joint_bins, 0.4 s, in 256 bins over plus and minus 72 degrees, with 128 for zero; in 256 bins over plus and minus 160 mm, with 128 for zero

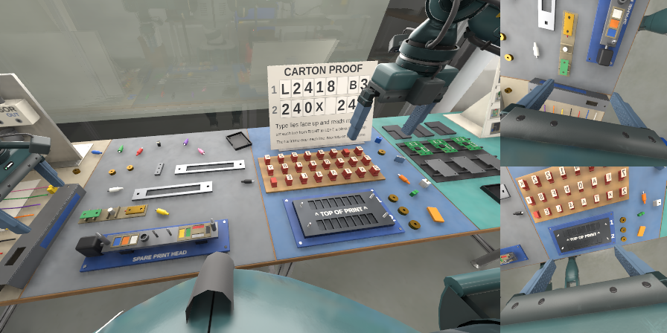R joints 109 67 -87 109 -76 107 -135, 399 -319 1075, 0 0 -100, 0 -100 0, 110. L joints 95 77 -92 108 92 -93 -61, 405 391 957, -1 0 -100, -100 3 1, 106. Torso joints 371. Base. Head -8 45. Camera 109 -11 1301, 70 -10 -71, -14 -99 0

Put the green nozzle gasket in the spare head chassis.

128 128 128 128 128 128 128 255 122 121 126 119 125 135 126 161 128 128 128 128 128 128
